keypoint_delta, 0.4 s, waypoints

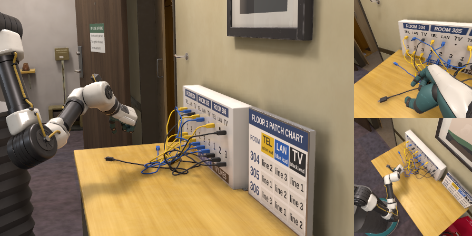R -200 354 1630, -24 80 55, 91 0 41, 16, tips 15 25 124, 15 68 125, 7 43 74, -10 40 66, -21 39 59. Base. Camera 496, 0 19 98, 100 2 0

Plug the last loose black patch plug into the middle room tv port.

R488536590466506439439506460t500500500i500500500m500500500r500500500l500500500 B500500500
